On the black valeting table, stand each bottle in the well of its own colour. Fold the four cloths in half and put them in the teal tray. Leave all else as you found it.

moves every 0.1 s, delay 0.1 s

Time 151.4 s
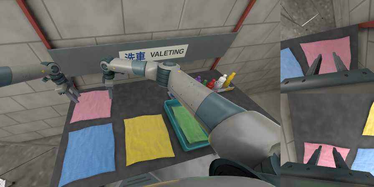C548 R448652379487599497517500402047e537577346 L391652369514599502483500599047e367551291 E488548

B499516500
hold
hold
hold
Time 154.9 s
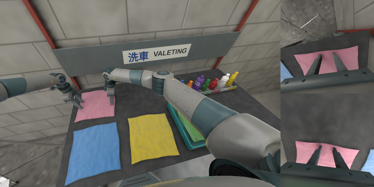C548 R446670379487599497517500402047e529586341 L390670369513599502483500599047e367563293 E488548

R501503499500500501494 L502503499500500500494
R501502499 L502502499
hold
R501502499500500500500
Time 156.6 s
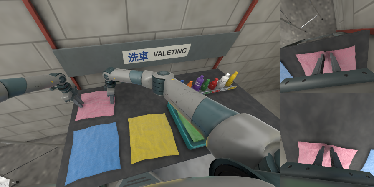C548 R446670379486599498518500402024e529586341 L390670369514599503483500599024e367563293 E488548

L501502498
hold
hold
R502503499500500500494 L501503498500500500493
R502502499
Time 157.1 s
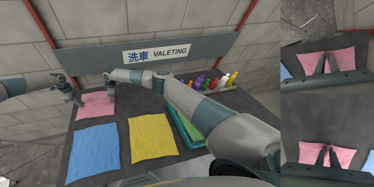C548 R446670379486599498518500402018e529586341 L390670369514599503482500598018e366563293 E488548

L501502499
hold
R502503499500500500494 L501502499500500500494
R502503499500500500494 L501502498500500500494
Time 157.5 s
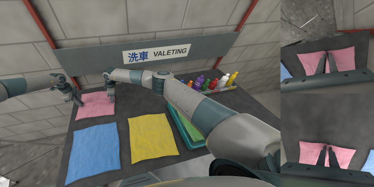C548 R446670379486599498518500402004e529586341 L390670369514599503482500598004e366563293 E488548

R502502499500500500495
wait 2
L501503498
R502503499
hold
L501502498
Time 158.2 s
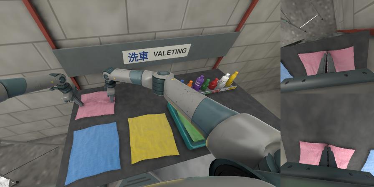C548 R445670379486599498518500402002e529586341 L390670369513599503482499598004e366563293 E488548

R502502499
hold
L501503498
R502503499
hold
L501502498
R502502499
hold
L501503498
R502503499
hold
L501502498
R502502499
hold
L501503498
R502503499
hold
L501502498
R502502499
hold
L501503498
R502503499
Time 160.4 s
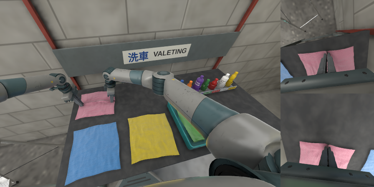C548 R446670379486599498518500402002e529586341 L390670369513599503482499598004e366563293 E488548

hold
L501502498
R502502499
hold
L501503498
R502503499
hold
L501502498
R502502499
L501503498
hold
R502503499
L501502498
hold
hold
R502502499 L501503498
hold
hold
hold
R502503499 L501502498
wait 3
R502500499500501499500 L501500498499501500500
R502496499 L501496498
R501491499 L501491499
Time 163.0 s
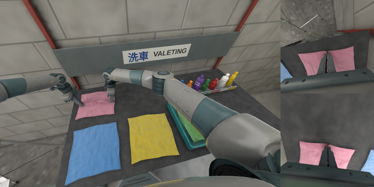C548 R446670379486599498518500402002e529586341 L390670369514599503482500598003e366563293 E488548

R501485499500501500500 L501485499499501500495
R501478499 L501477499
R502473499 L501472499
R502468499 L501467499
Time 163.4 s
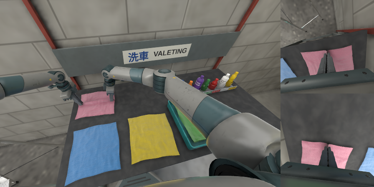C548 R446666378487599498517500401002e530584342 L390665369514599502483501599002e366561292 E488548

R501464499 L501465499
R501461499 L501462499
R501460498 L500460499
R501460499 L501459499
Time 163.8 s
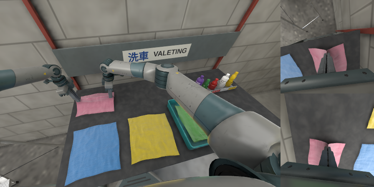C548 R446654379486599498516500401002e532578344 L390654369514599502483501599002e364555290 E488548

R502461499 L501460499
R501460499 L501460499e499480497
R501460499 L501460499e499481497
R501459499 L501460499e500480497
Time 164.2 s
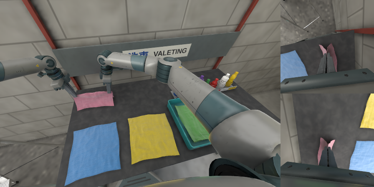C548 R446642379486599498516500401002e534571346 L390642369514599502484501599002e362548289 E488548

R501461498 L501460499e501482499
R502464498 L501463499500500500500e501484499
R502467499 L502467499e502485500
R502472500 L501472499
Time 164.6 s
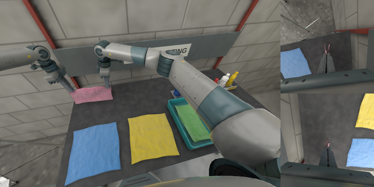C548 R446629378486599498517500401002e534565347 L390629369514599502483501599002e361541287 E488548

R501477499 L501477499
R501483499 L501482499
R501487499 L501487499
hold
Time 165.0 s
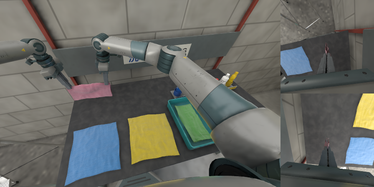C548 R446622379486599498516500401002e534560348 L390622369514599502483501599002e361537286 E488548

hold
hold
hold
hold
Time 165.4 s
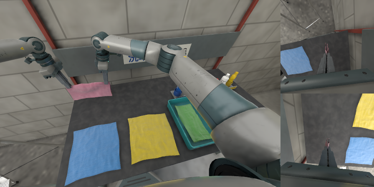C548 R446621379487599498516500401002e534559348 L390621369514599502483501599002e361537286 E488548

hold
hold
B498495500
B494484500
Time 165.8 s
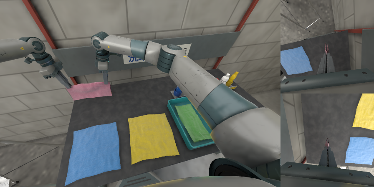C548 R446621379486599498516500401002e534559348 L390621369514599502483501599002e361537286 E488548

B489471501
B485459501
B482449501
B480443501
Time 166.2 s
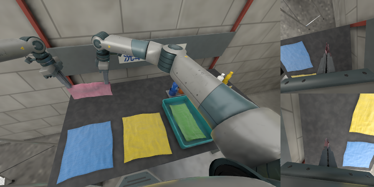C548 R447621378487599498516500401002e534559348 L391621369514599502483501599002e360536286 E488548

B479440502
B479441502
B480446501
B482453501
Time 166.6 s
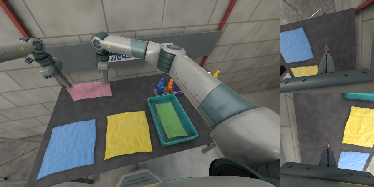C548 R445621379486599498517500401002e531559348 L389621369514599502484501599002e358537286 E488548

B486462501
B490474501
L499500500 B495487500
hold
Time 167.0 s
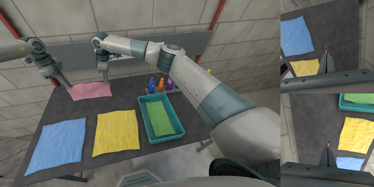C548 R445621379486599498517500401002e531559348 L389621369513599502483500599002e359537286 E488548

hold
hold
hold
hold
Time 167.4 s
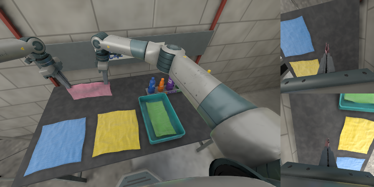C548 R446622379487599498516500401002e534559347 L390622369514599501483501599002e362537286 E488548

hold
hold
hold
hold
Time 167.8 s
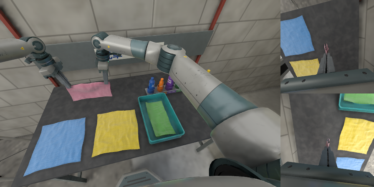C548 R445621379486599498516500401002e534559348 L390621369514599502484501599002e361537286 E488548

hold
hold
hold
hold
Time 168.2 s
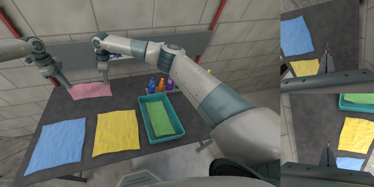C548 R446621379487599498516500401002e534559348 L390621369514599502483501599002e361537286 E488548

hold
hold
hold
R504499498500499500500 L504499497
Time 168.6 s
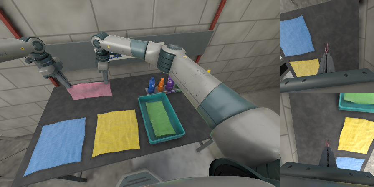C548 R446621379487599498516500401002e534559348 L390621369514599502483501599002e361537286 E488548

R507499498 L507499496501499500500
R511499497500498501500 L511498494501498500500
R513499496500498501500 L514498493
R517498496500497500500 L517498491500497500500
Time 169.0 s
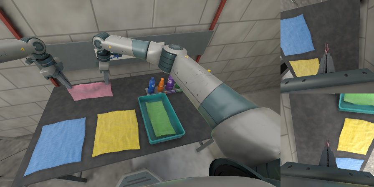C548 R447621378486599498518500402002e536559348 L391621368514599502483500598002e361536285 E488548

R520498495500497500500 L521498490500497500500
R524498495500496500500 L525498487500496500500
R528499494500496500500 L529498486500495500500
R532499493499495500500 L534498484500495500500
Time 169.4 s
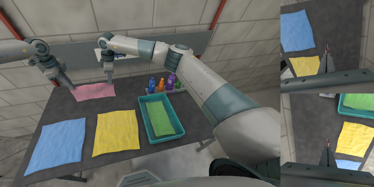C548 R454621377486599497521500402002e542560349 L398621365514599503479500598002e360535284 E488548

R535499492499494500500 L537498482500495500500
R538498491499494500500 L541498480500494500500
R541498491500493500500 L545498478499493500500e508491507
R544498491500493500500 L549498477499493500500e510489509
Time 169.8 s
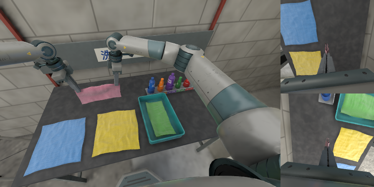C548 R464621375486599496527500404002e553560351 L410621359513599504473500596002e360533284 E488548

R547498490500492500500 L551498476499492500500e512489511
R548498490500492500500 L553498475500492500500e514490513
R548499489499492499500 L553499475500492500500e515491514
R547499489499492499500 L553498475500492499500e518490516
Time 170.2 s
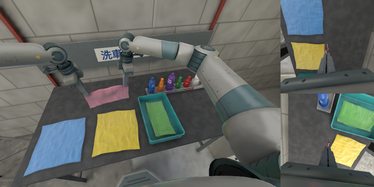C548 R479621372486599496536501407002e568561351 L426621352512599505464500593002e363529287 E488548

R547499489499492499500 L553498475500492499500e521491519
R547498490500492500500 L553498475500492499500
R546498492500491500500 L554498475500492500500
R545499493500490500500 L554499476499491500500
